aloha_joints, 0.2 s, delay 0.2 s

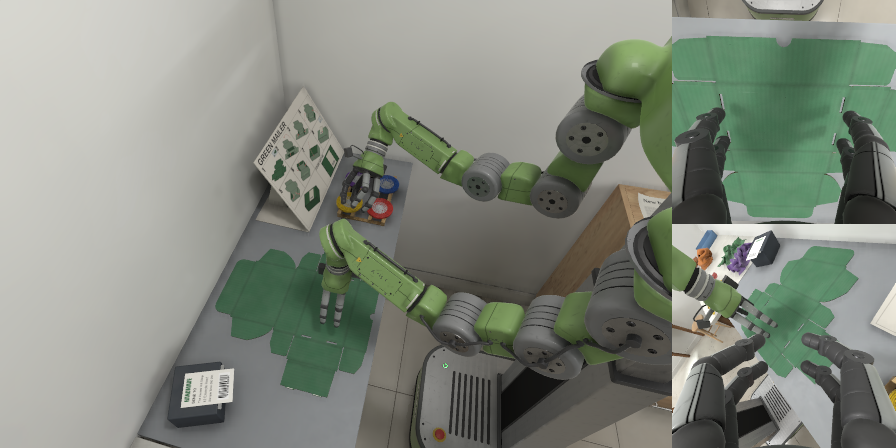R joints 25 -1 59 46 102 -135 95, 552 -210 197, 20 74 -64, 63 -60 -49, 40, tips 18 -28 146, 18 28 147, -18 28 147, -18 -28 147. L joints -21 17 20 68 47 -131 -21, 542 22 75, 3 0 -100, 0 100 0, 126, tips 18 74 147, 18 -74 147, -18 -74 147, -18 74 147. Torso joints 764. Base. Camera 401 540 1016, 17 -62 -77, -97 -25 -1
[-0.365, 0.303, 0.353, 1.193, 0.829, -2.292, -0.370, 1.00, 0.018, 0.074, 0.147, 0.018, -0.074, 0.147, -0.018, -0.074, 0.147, -0.018, 0.074, 0.147, 0.439, -0.017, 1.023, 0.804, 1.784, -2.359, 1.656, 0.31, 0.018, -0.028, 0.146, 0.018, 0.028, 0.147, -0.018, 0.028, 0.147, -0.018, -0.028, 0.147, 0.764, 0.000, 0.000, 0.000]

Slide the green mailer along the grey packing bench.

[-0.367, 0.394, 0.213, 1.067, 0.693, -2.054, -0.514, 1.00, 0.018, 0.074, 0.147, 0.018, -0.074, 0.147, -0.018, -0.074, 0.147, -0.018, 0.074, 0.147, 0.430, -0.009, 0.998, 0.801, 1.760, -2.315, 1.649, 0.32, 0.018, -0.028, 0.147, 0.018, 0.028, 0.147, -0.018, 0.028, 0.147, -0.018, -0.028, 0.147, 0.764, 0.000, 0.000, 0.000]
